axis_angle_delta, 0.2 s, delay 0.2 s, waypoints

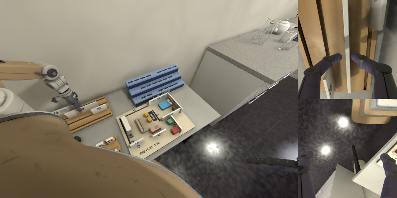R 281 -301 280, 0 0 -100, 0 100 0, 126, tips 0 -74 146, 0 74 147. L 202 638 71, 0 0 -100, 52 85 0, 18, tips 0 16 146, 0 -18 146. Base. Head 29 52. Camera 83 38 662, 54 30 -79, 48 -88 0

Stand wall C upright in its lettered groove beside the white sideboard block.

right position: 0.0 -0.1 0.0; rotation: 0.66 -0.75 -0.01 0.1; thumb: 0.0 0.0 0.0; index: 0.0 0.0 0.0
left position: 0.1 -0.2 -0.6; rotation: -0.03 -0.98 0.21 0.2; gripper: 0.4; thumb: 0.0 -0.8 0.0; index: 0.0 0.6 0.0
base: 0.0 0.0 0.0
head: -0.1 0.0
